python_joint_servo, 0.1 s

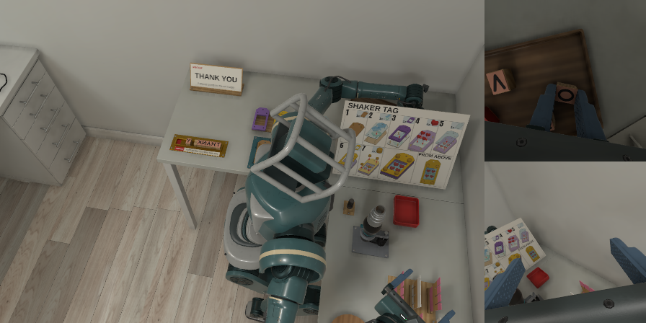R joints -47 75 89 128 -53 52 -14, 363 -294 419, 71 68 -20, 69 -72 0, 110. L joints 43 64 -38 80 -121 84 48, 504 524 31, 20 18 -96, 66 -75 0, 25. Torso joints 297. Base. Camera 19 -589 1434, -11 52 -85, 99 11 -6
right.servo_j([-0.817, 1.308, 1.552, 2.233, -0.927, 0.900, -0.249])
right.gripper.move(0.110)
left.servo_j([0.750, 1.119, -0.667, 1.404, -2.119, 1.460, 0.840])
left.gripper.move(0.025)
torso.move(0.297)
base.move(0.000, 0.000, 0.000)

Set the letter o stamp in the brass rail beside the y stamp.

right.servo_j([-0.817, 1.307, 1.552, 2.233, -0.927, 0.901, -0.250])
left.servo_j([0.785, 1.132, -0.657, 1.422, -2.105, 1.506, 0.829])
left.gripper.move(0.001)
